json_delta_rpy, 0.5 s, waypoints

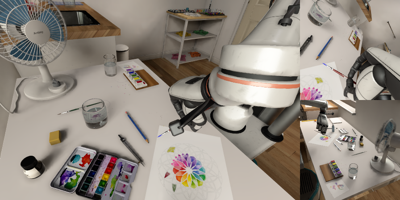R 415 39 105, -31 2 -95, -9 -100 1, 0, tips 24 56 155, 27 77 156, 9 64 89, -15 61 80, -31 57 75. Base. Camera 686 247 436, -41 -66 -63, -87 48 7

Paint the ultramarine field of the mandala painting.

{"arm": {"position": {"x": 11.4, "y": 55.3, "z": -38.5}, "rotation": {"roll": 0.0, "pitch": -4.5, "yaw": -1.2}, "thumb": {"thumb_x": 1.3, "thumb_y": 5.2, "thumb_z": -3.0}, "index": {"index_x": 0.9, "index_y": -5.1, "index_z": -2.7}, "ring": {"ring_x": 0.6, "ring_y": 0.1, "ring_z": 0.2}, "little": {"little_x": 0.8, "little_y": 0.0, "little_z": 0.4}}, "base": {"forward": -0.1, "left": 0.1, "turn_left": 0.0}}
